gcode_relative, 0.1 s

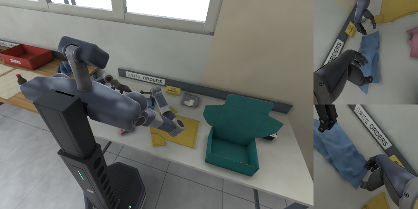R 545 -135 49, 2 1 -100, 93 37 2, 46, tips 15 17 124, 21 77 125, 4 78 125, -13 78 121, -28 80 109. L 502 88 59, 1 -2 -100, -57 82 -2, 46, tips 15 -17 125, 21 -77 126, 4 -77 125, -13 -78 122, -28 -80 110. Base. Camera -417 -473 923, 72 22 -66, 33 -94 4

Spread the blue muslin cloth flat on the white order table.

T1 G91 G1 X-0.3 Y-0.2 Z-5.7 A0.0 B0.0 C0.0 S45.7
T2 G91 G1 X-0.5 Y-0.2 Z-7.2
